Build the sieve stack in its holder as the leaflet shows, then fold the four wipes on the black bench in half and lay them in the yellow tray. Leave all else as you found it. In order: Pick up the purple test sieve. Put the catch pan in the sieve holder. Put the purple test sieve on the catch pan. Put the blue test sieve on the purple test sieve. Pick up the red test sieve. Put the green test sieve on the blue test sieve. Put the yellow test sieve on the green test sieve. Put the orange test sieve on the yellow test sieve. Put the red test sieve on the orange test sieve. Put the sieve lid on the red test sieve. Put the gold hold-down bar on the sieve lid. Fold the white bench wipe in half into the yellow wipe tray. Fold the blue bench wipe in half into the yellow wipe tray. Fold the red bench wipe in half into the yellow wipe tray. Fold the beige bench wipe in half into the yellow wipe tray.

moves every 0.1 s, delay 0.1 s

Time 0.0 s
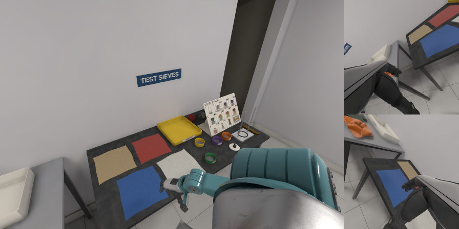C532 R504671341500600500419500558096t515488623i521606624m504606625e585600297 L460665275500600500581500442096t515512623i521394624m504394625e468619187 E446532

hold
E490502
E464506
E432512
E406517
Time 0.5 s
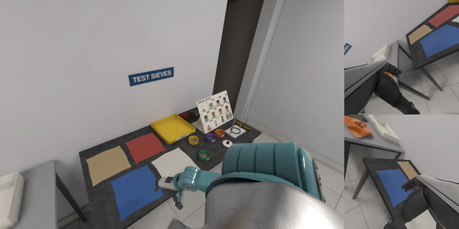C533 R494671341500600500414500551096t515488623i521606624m504606625e579599303 L456664271500600500586500449096t515512623i521394624m504394625e471618184 E441533

E398519
E411516
E441510
hold
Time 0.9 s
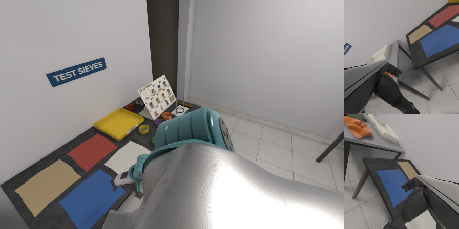C537 R449669328500600500401500513096t515488623i521606624m504606625e542598327 L442663248500600500599500487096t515512623i521394624m504394625e491617175 E418537

hold
hold
hold
hold
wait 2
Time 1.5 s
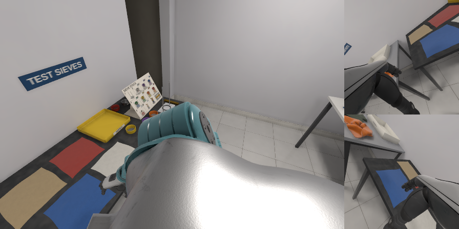C538 R442669324500600500400500506096t515488623i521606624m504606625e535597329 L441662243500600500600500494096t515512623i521394624m504394625e494616174 E414538

Le491500496
Le480499493
Le475497492
Le481497494
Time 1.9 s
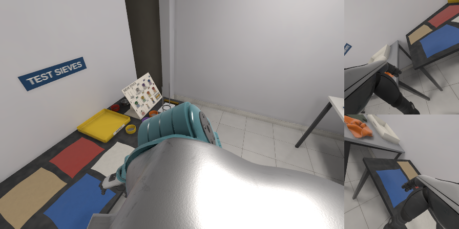C538 R442669324500600500400500506096t515488623i521606624m504606625e535597329 L441662244500600500600500494096t515512623i521394624m504394625e490616172 E414538

hold
hold
hold
B500495497
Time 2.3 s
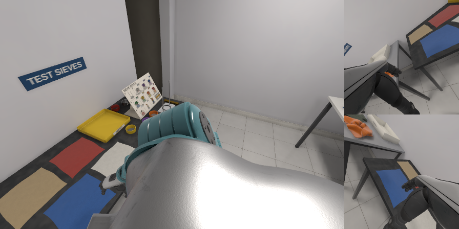C538 R442669324500600500400500506096t515488623i521606624m504606625e535597329 L441662243500600500600500494096t515512623i521394624m504394625e486616171 E414538

B499487492
B498476486
B497466480
B496457475
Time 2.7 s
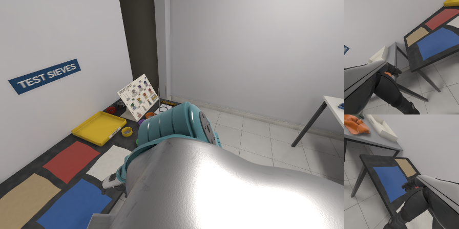C537 R443669324500600500400500506096t515488623i521606624m504606625e534598328 L441662244500600500600500494096t515512623i521394624m504394625e486616169 E414538

B495450471
B495444468
B494439465
B493436462
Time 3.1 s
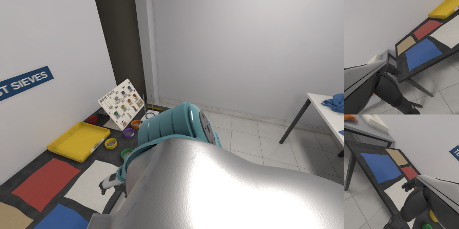C538 R443669324500600500400500506096t515488623i521606624m504606625e533597327 L441662244500600500600500494096t515512623i521394624m504394625e486616167 E414538

B493435461
B493435461
B494437463
B494440465
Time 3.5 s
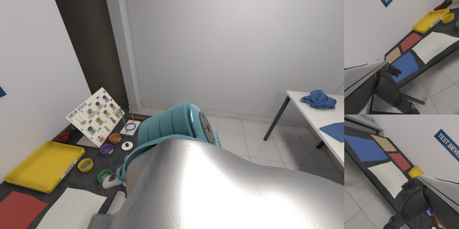C538 R443669324500600500400500506096t515488623i521606624m504606625e535597329 L441662243500600500600500494096t515512623i521394624m504394625e486616171 E414538

B495445468
B495451471
B496459475
B497468480
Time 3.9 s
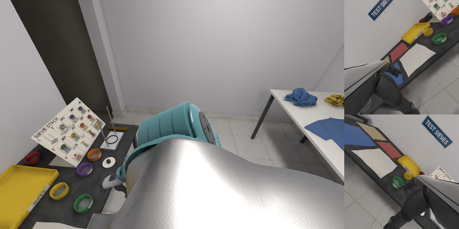C538 R442669323500600500400500506096t515488623i521606624m504606625e534597327 L441662243500600500600500494096t515512623i521394624m504394625e486616168 E414538

B498477486
B499487493
B500495498
B501495500
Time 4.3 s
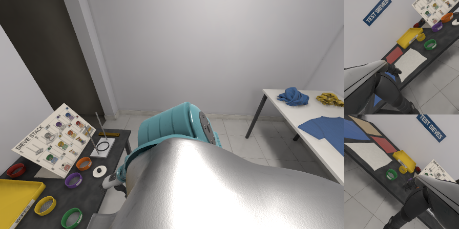C538 R442669323500600500400500506096t515488623i521606624m504606625e535597328 L441662243500600500600500494096t515512623i521394624m504394625e486616170 E414538

B502488500
B503480500
B504473500
B504466500
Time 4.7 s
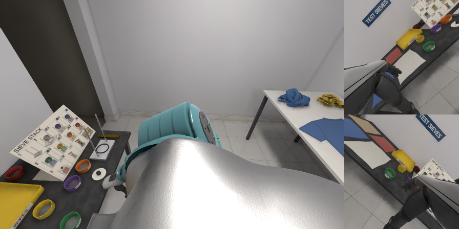C538 R442669324500600500400500506096t515488623i521606624m504606625e535597328 L441662244500600500600500494096t515512623i521394624m504394625e486616170 E414538

B505460500
B506455500
B507450500
B507445500
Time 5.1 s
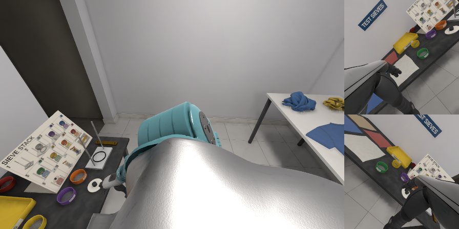C538 R442669324500600500400500506096t515488623i521606624m504606625e535597327 L441662244500600500600500494096t515512623i521394624m504394625e486616168 E414538

B508440500
B508437500
B509435500
B509433500
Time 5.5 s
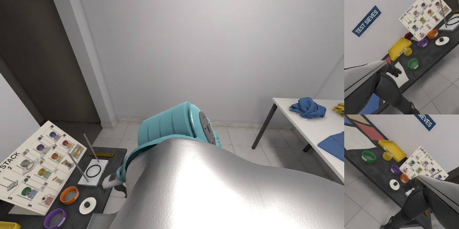C538 R442669324500600500400500506096t515488623i521606624m504606625e535597326 L441662243500600500600500494096t515512623i521394624m504394625e486616167 E414538

B509431500
B509430500
B509430500
B509431500
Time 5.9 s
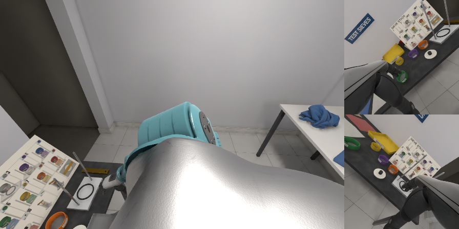C538 R442669324500600500400500506096t515488623i521606624m504606625e535597325 L441662243500600500600500494096t515512623i521394624m504394625e486616167 E414538

B509433500
B509435500
B508438500
B508442500
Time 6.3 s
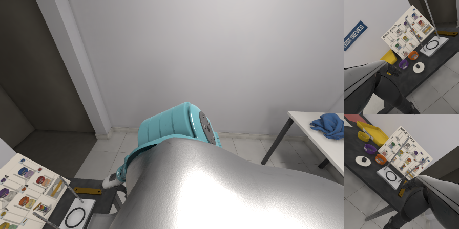C538 R443669324500600500400500506096t515488623i521606624m504606625e535597326 L441662243500600500600500494096t515512623i521394624m504394625e486616167 E414538

B507446500
B507451500
B506456500
B505462499
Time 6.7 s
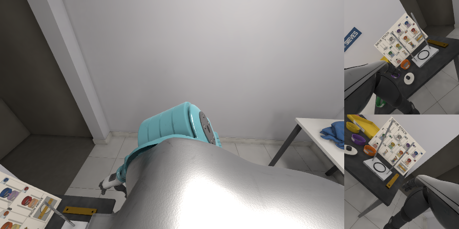C538 R442669323500600500400500506096t515488623i521606624m504606625e535597326 L441662243500600500600500494096t515512623i521394624m504394625e486616168 E414538

B504468499
B503475500
B502482501
B502489500
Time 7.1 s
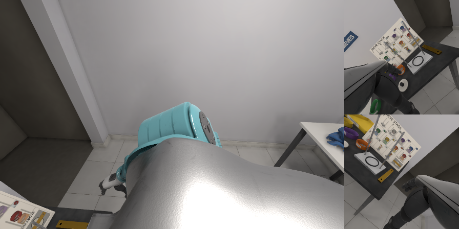C538 R442669323500600500400500506096t515488623i521606624m504606625e535597328 L441662243500600500600500494096t515512623i521394624m504394625e486616169 E414538

hold
hold
hold
hold
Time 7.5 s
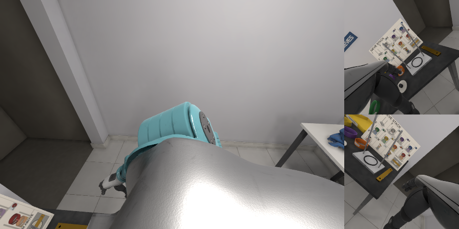C538 R443669324500600500400500506096t515488623i521606624m504606625e535597329 L441662244500600500600500494096t515512623i521394624m504394625e486616171 E414538

hold
hold
hold
hold
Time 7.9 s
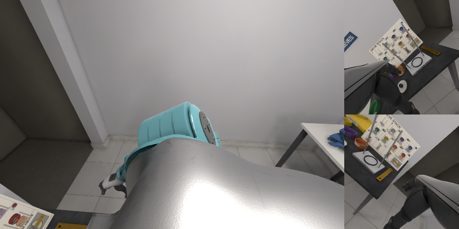C538 R443669324500600500400500506096t515488623i521606624m504606625e535597329 L441662243500600500600500494096t515512623i521394624m504394625e486616171 E414538

E506501
E525503
E553506
E584510
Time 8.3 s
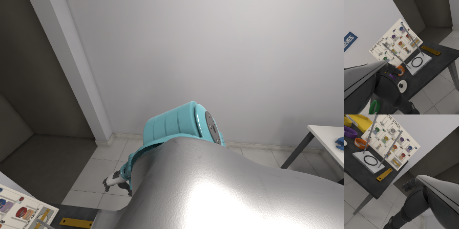C538 R448669327500600500401500512096t515488623i521606624m504606625e541597327 L442662247500600500599500488096t515512623i521394624m504394625e482615172 E417538

E612513
E635516
E650518
E656518
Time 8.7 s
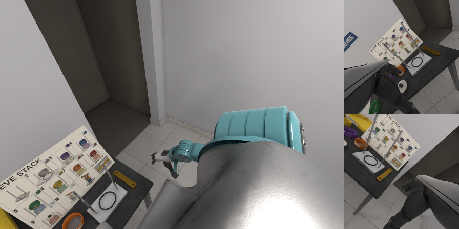C541 R493667342500600500414500551096t515488623i521606624m504606625e578596305 L455661272500600500586500449096t515512623i521394624m504394625e463614187 E441541

E653518
E642516
E622514
E595511
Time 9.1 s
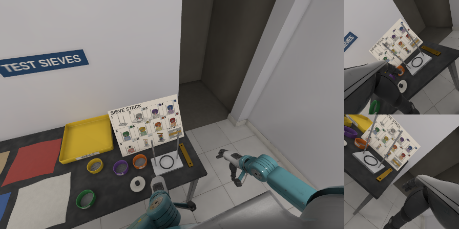C546 R575666321500600500471500596096t515488623i521606624m504606625e612594236 L499659295500600500529500404096t515512623i521394624m504394625e446612228 E484546

E563508
hold
hold
hold
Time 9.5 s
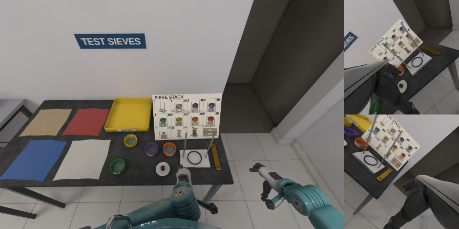C548 R598665299500600500498500600096t515488623i521606624m504606625e610593207 L518658295500600500501500400096t515512623i521394624m504394625e449612244 E500548

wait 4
R500499500 L500499500
Re502503499 Le500505501
Re503506498 L500500500e500510501
R500501500e503508498 Le500512501
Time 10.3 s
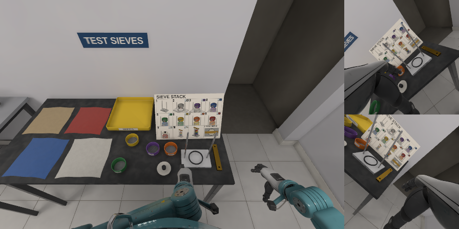C548 R598664298500600500499500600096t515488623i521606624m504606625e610593206 L518657295500600500501500400096t515512623i521394624m504394625e449612245 E500548

Re503506499 L500500500
hold
hold
hold
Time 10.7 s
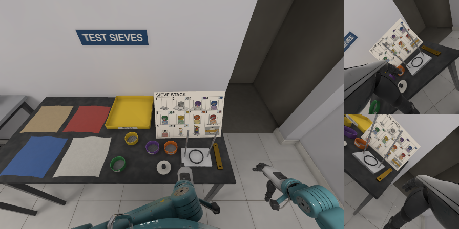C548 R598660298500600500499500600096t515488623i521606624m504606625e611592205 L518654294500600500501500400096t515512623i521394624m504394625e449612245 E500548

hold
L495500508500501500500
L489501516500502500500
L485501522500502500500
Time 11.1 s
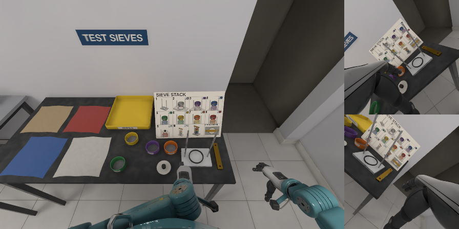C548 R598660298500600500499500600096t515488623i521606624m504606625e611592206 L517654297500600500499500400096t515512623i521394624m504394625e448611246 E500548

L483501524500503500500
L480501528500504500500
L478501533500504500500
L474501538500504500500e478491521
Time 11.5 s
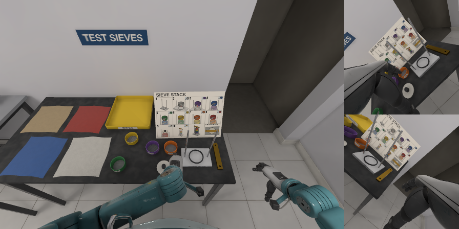C548 R598660298500600500499500600096t515488623i521606624m504606625e611592205 L509655308500600500495500400096t515512623i521394624m504394625e442610250 E500548

L471502541500505500500e476489523
L470502543500505500500e477488522
L469501544500505500500
L469501544500505499500
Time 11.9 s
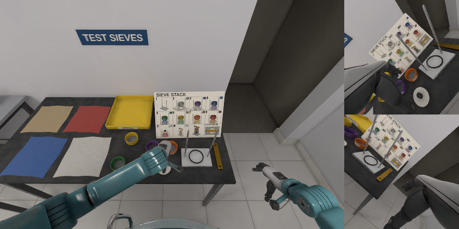C548 R598660298500600500499500600096t515488623i521606624m504606625e611592205 L496655325499600500487500401096t515512623i521394624m504394625e433606260 E500548

L471501542500505499500
L473501539501505500500
L476501535501504500500
L479501530500503500500
